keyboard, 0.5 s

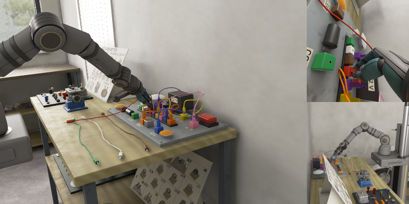R -33 328 1128, 49 87 6, 12 -13 98, 0, tips 7 32 104, 13 47 106, 6 37 53. Base. Camera 378, -2 26 96, 100 6 0

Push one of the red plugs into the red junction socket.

> r4 thumb -5 -14 8 index -4 14 11
